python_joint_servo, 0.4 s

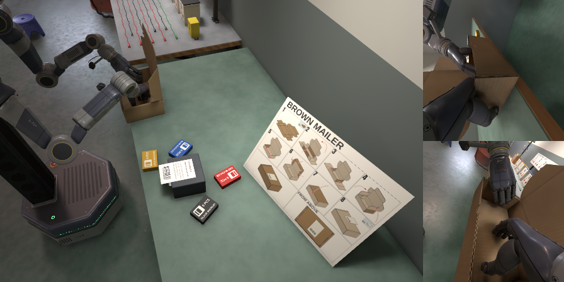R joints 36 44 -58 85 62 -79 -41, 506 -93 17, 1 -1 -100, 36 93 0, 69, tips 15 6 125, 20 90 125, 4 90 125, -12 91 122, -28 91 108. L joints 9 15 -15 100 36 -71 -93, 529 80 24, 67 3 -75, -4 100 0, 3, tips 14 -39 122, 19 -56 123, 3 -58 123, -13 -58 121, -28 -59 109. Torso joints 500. Base. Camera 517 -1041 838, 21 61 -77, 94 -33 0
right.servo_j([0.621, 0.767, -1.011, 1.482, 1.082, -1.383, -0.717])
right.gripper.move(0.069)
right.move_thumb(0.015, 0.006, 0.125)
right.move_index(0.020, 0.090, 0.125)
right.move_middle(0.004, 0.090, 0.125)
right.move_ring(-0.012, 0.091, 0.122)
right.move_little(-0.028, 0.091, 0.108)
left.servo_j([0.154, 0.260, -0.265, 1.746, 0.631, -1.239, -1.618])
left.gripper.move(0.003)
left.move_thumb(0.014, -0.039, 0.122)
left.move_index(0.019, -0.056, 0.123)
left.move_middle(0.003, -0.058, 0.123)
left.move_ring(-0.013, -0.058, 0.121)
left.move_little(-0.028, -0.059, 0.109)
torso.move(0.500)
base.move(0.000, 0.000, 0.000)

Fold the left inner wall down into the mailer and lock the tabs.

right.servo_j([0.617, 0.806, -0.989, 1.408, 1.111, -1.400, -0.769])
right.gripper.move(0.078)
right.move_thumb(0.015, 0.001, 0.125)
right.move_index(0.021, 0.093, 0.125)
right.move_middle(0.004, 0.094, 0.126)
right.move_ring(-0.012, 0.093, 0.122)
right.move_little(-0.028, 0.095, 0.108)
left.servo_j([0.112, 0.325, -0.283, 1.681, 0.621, -1.204, -1.582])
left.gripper.move(0.000)
left.move_thumb(0.020, -0.073, 0.102)
left.move_index(0.020, -0.040, 0.116)
left.move_middle(0.005, -0.050, 0.119)
left.move_ring(-0.012, -0.053, 0.119)
left.move_little(-0.027, -0.059, 0.109)
torso.move(0.499)
